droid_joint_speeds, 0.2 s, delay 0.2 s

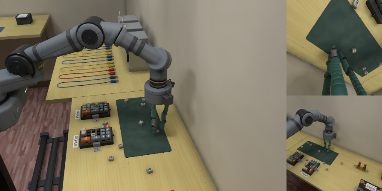R joints -22 37 59 61 -19 70 61, 671 -70 33, 0 0 -100, -100 10 0, 30. Torso joints 775. Base. Camera 486 -831 687, 14 83 -54, 98 -17 -1

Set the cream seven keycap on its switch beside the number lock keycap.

[-0.01, 0.02, 0.02, 0.02, 0.02, -0.05, 0.01, 0.77, 0.000, 0.000, 0.000, 0.00]
